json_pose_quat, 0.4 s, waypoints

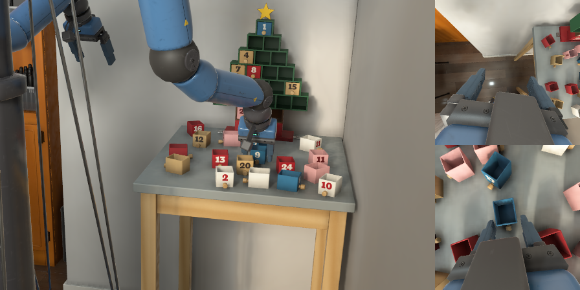R 558 -333 789, 53 7 -85, 13 -99 0, 56. L 549 149 1013, 49 -4 -87, -9 -100 0, 94. Base. Camera -852 -652 1259, 91 28 -30, 30 -95 4
{"right": {"position": [0.558, -0.333, 0.789], "rotation": [0.020, -0.959, -0.064, -0.276], "gripper": 0.056}, "left": {"position": [0.549, 0.149, 1.013], "rotation": [0.012, 0.966, -0.041, 0.256], "gripper": 0.094}, "base": [0.000, 0.000, 0.000]}

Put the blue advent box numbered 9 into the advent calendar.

{"right": {"position": [0.558, -0.333, 0.784]}, "left": {"rotation": [0.013, 0.966, -0.041, 0.256]}}
